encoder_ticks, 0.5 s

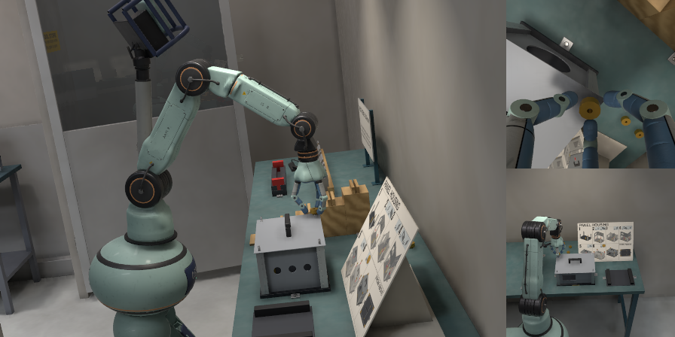R joints 10 19 99 2 54 -16, 473 -83 1014, 0 1 -100, 100 8 0, 35, tips 0 -26 147, 22 13 147, -22 13 147. Torso joints 276. Base. Camera 454 -1988 1636, -7 97 -24, 99 4 -13
2163,2268,3173,2072,2665,1867,35,0,-26,147,22,13,147,-22,13,147,276,0,0,2048

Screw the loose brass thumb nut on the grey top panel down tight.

2161,2269,3171,2067,2668,1150,35,0,-26,147,22,12,147,-23,12,147,276,0,0,2048
